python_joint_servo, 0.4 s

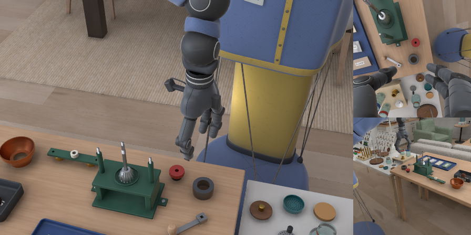R joints 121 24 -113 116 -68 21 9, 655 -25 204, -1 2 -100, -99 14 1, 71, tips 0 -49 177, 15 44 178, -15 44 178. Torso joints 584. Camera 1332 227 925, -68 -31 -67, -41 91 0
arm.servo_j([2.107, 0.412, -1.966, 2.022, -1.186, 0.371, 0.156])
arm.gripper.move(0.071)
arm.move_thumb(0.000, -0.049, 0.177)
arm.move_index(0.015, 0.044, 0.178)
arm.move_middle(-0.015, 0.044, 0.178)
torso.move(0.584)

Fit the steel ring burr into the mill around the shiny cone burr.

arm.servo_j([2.026, 0.365, -1.997, 2.031, -1.161, 0.268, 0.228])
arm.gripper.move(0.067)
arm.move_thumb(0.000, -0.046, 0.177)
arm.move_index(0.015, 0.043, 0.178)
arm.move_middle(-0.015, 0.045, 0.178)
